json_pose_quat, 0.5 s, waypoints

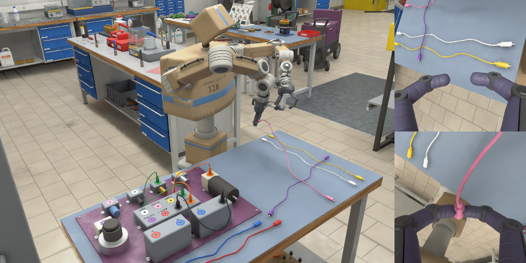R 341 -58 178, -25 22 -94, 16 -95 -26, 7, tips 0 -13 129, 0 11 130. L 385 201 157, 31 -58 -75, -92 1 -39, 26, tips 0 22 130, 0 -21 130. Base. Camera 1020 -1478 906, -53 73 -44, 82 57 -4
{"right": {"position": [0.341, -0.058, 0.178], "rotation": [0.122, -0.981, -0.097, 0.117], "gripper": 0.007, "thumb": [0.000, -0.013, 0.129], "index": [0.000, 0.011, 0.130]}, "left": {"position": [0.385, 0.201, 0.157], "rotation": [0.079, 0.613, -0.707, 0.343], "gripper": 0.026, "thumb": [0.000, 0.022, 0.130], "index": [0.000, -0.021, 0.130]}, "base": [0.000, 0.000, 0.000]}

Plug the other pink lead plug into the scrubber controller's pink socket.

{"right": {"position": [0.394, -0.051, 0.304], "rotation": [0.174, -0.959, -0.218, -0.050], "gripper": 0.000, "thumb": [0.000, 0.008, 0.112], "index": [0.000, -0.022, 0.099]}, "left": {"position": [0.409, 0.134, 0.125], "rotation": [0.168, 0.640, -0.669, 0.340]}}
